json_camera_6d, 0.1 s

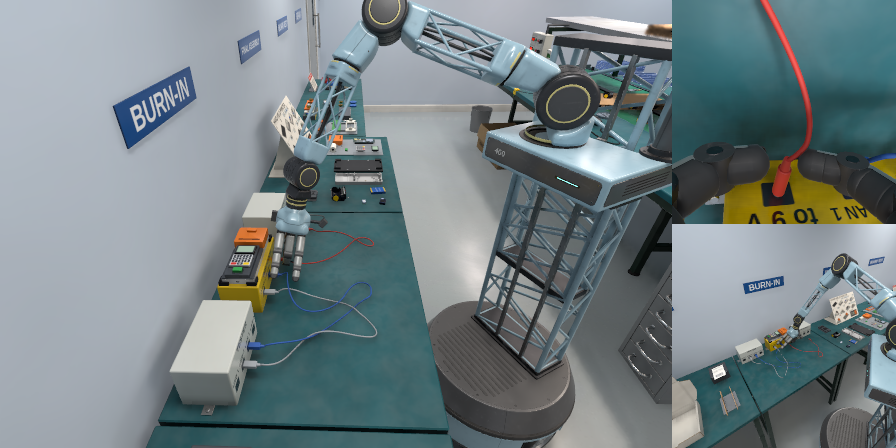R -153 110 1149, -20 92 34, 8 36 -93, 19, tips 0 -23 158, 30 125 157, 0 20 160, -30 125 157. Base. Camera 756, -2 -84 -55
{"arm": {"position": [-0.153, 0.110, 1.149], "rotation": [0.977, 0.160, 0.142, 0.077, 0.360, -0.930], "gripper": 0.019, "thumb": [0.000, -0.023, 0.158], "index": [0.030, 0.125, 0.157], "middle": [0.000, 0.020, 0.160], "ring": [-0.030, 0.125, 0.157]}, "base": [0.000, 0.000, 0.000]}

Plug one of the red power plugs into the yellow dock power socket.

{"arm": {"position": [-0.151, 0.110, 1.149], "rotation": [0.981, 0.150, 0.120, 0.059, 0.359, -0.932], "gripper": 0.019, "thumb": [0.000, -0.022, 0.158], "index": [0.030, 0.125, 0.157], "middle": [0.000, 0.020, 0.160], "ring": [-0.030, 0.124, 0.157]}, "base": [0.000, 0.000, 0.000]}
